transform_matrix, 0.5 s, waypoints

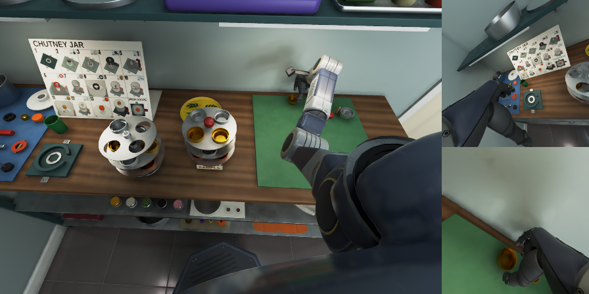R 581 -584 63, 0 0 -100, 88 -47 0, 43, tips 15 7 125, 15 86 125, 6 44 74, -10 40 66, -22 40 59. L 485 366 394, 0 0 -100, -100 0 0, 96, tips 15 12 123, 21 -106 124, 4 -106 125, -13 -107 122, -28 -104 102. Base. Head -22 57. Camera 98 -27 655, 50 -21 -84, -38 -92 0
right matrix: 0.466 0.885 0.003 0.581 0.885 -0.466 -0.001 -0.584 0.001 0.003 -1.000 0.063; gripper: 0.043; thumb: 0.015 0.007 0.125; index: 0.015 0.086 0.125; middle: 0.006 0.044 0.074; ring: -0.010 0.040 0.066; little: -0.022 0.040 0.059
left matrix: 0.001 -1.000 -0.003 0.485 -1.000 -0.001 -0.001 0.366 0.001 0.003 -1.000 0.394; gripper: 0.096; thumb: 0.015 0.012 0.123; index: 0.021 -0.106 0.124; middle: 0.004 -0.106 0.125; ring: -0.013 -0.107 0.122; little: -0.028 -0.104 0.102
base: 0.000 0.000 0.000
head: -0.392 0.996

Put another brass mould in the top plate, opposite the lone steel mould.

right matrix: 0.473 0.881 0.001 0.583 0.881 -0.473 0.000 -0.584 0.000 0.001 -1.000 0.038; gripper: 0.035; thumb: 0.015 0.012 0.125; index: 0.015 0.078 0.125
left matrix: 0.001 -1.000 -0.003 0.485 -1.000 -0.001 -0.002 0.366 0.002 0.003 -1.000 0.394
